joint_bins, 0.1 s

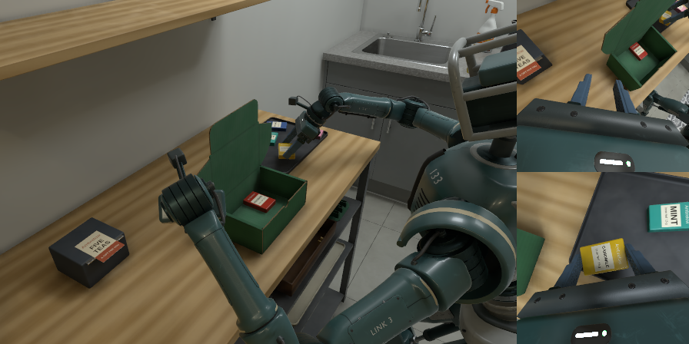R joints 77 45 -66 99 -109 70 20, 583 -160 935, 51 32 -80, 52 -85 -1, 77. L joints 58 62 -14 91 -82 96 -27, 500 366 1071, 46 -55 -69, -76 -65 0, 40. Torso joints 296. Base. Camera 77 798 1558, 45 -70 -55, -84 -54 0

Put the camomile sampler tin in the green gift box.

136 123 125 137 123 137 151 155 128 128 128 128 128 128 128 94 128 128 128 128
